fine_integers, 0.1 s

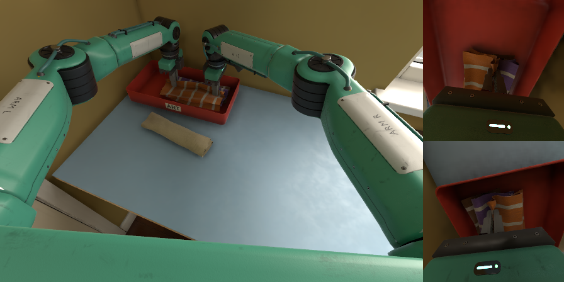R 760 35 33, 0 0 -100, -96 28 0, 4. L 805 205 32, -1 1 -100, 96 -27 -1, 6. Base. Head 4 54. Camera 130 6 575, 58 4 -81, 7 -100 0
76001,3459,3306,-18897,25067,-60,384,80494,20542,3248,-24977,-18874,-14,606,0,0,0,713,9424

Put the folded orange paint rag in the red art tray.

75957,3412,3259,-18900,25065,-67,387,80522,20552,3242,-25013,-18902,24,470,4,-6,-4,715,9424
